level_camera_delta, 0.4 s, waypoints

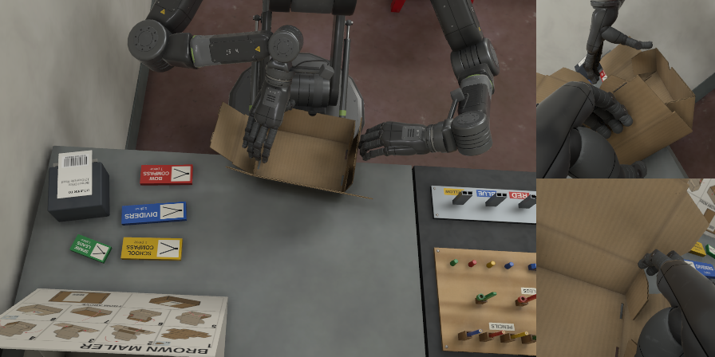R 53 1083 607, 11 99 -5, -42 0 -91, 96, tips 15 -36 107, 21 130 107, 4 130 108, -13 131 104, -31 124 85. L 282 1062 562, -31 95 6, 93 31 -18, 42, tips 15 -19 124, 21 -76 126, 4 -75 125, -13 -76 122, -27 -78 109. Base. Camera 1920, 3 91 41, 100 -3 0

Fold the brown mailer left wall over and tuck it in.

R491511499t500500499i500500501m500499500r500500500l500501499 L500500500500500500501t500500500i500500500m500500500r500500500l500500500 B500500500
